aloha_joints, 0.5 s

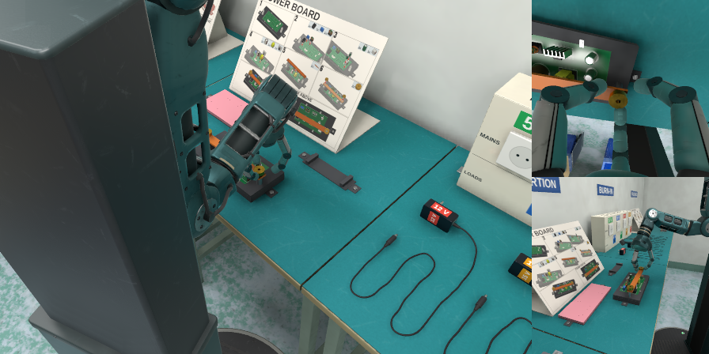R joints 8 -12 116 32 -82 124, 350 1 71, 0 -1 -100, -65 -76 1, 40, tips 0 -29 152, 25 14 152, -24 14 152. Torso joints 828. Base. Camera -293 -310 754, 64 30 -71, 41 -91 -2
[0.142, -0.202, 2.026, 0.559, -1.435, 2.161, 0.27, 0.000, -0.029, 0.152, 0.025, 0.014, 0.152, -0.024, 0.014, 0.152, 0.828, 0.000, 0.000, 0.000]

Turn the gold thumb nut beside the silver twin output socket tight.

[0.192, -0.170, 1.997, 0.551, -1.462, 2.116, 0.19, 0.000, -0.029, 0.152, 0.024, 0.014, 0.152, -0.023, 0.013, 0.152, 0.828, 0.000, 0.000, 0.000]
